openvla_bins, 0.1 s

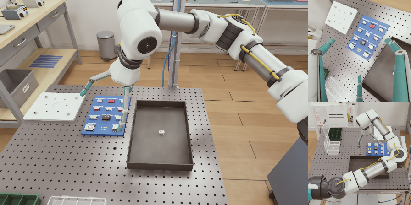R -145 4 650, -40 55 74, 91 33 25, 175, tips 0 -96 199, 83 48 200, -84 48 199. Base. Camera 1482, 1 -74 -67

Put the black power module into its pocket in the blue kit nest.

done
